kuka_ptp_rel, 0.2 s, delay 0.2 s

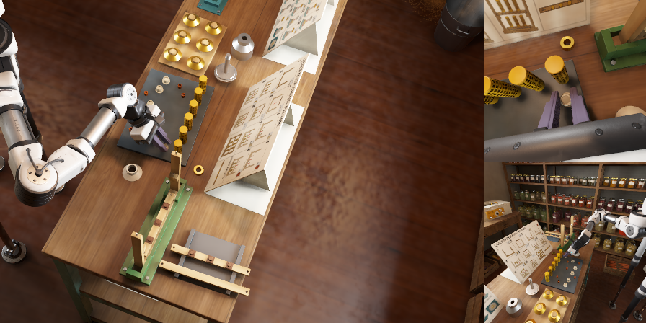R joints 51 89 -106 137 -139 80 93, 673 92 846, 57 0 -82, 0 -100 0, 18. Torso joints 639. Base. Camera 1015 -739 2404, -6 49 -87, 94 32 12

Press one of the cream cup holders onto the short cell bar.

PTP_REL {A1 4.37, A2 1.34, A3 0.61, A4 1.64, A5 1.00, A6 -1.82, A7 -2.03}
GRIP(8.9)
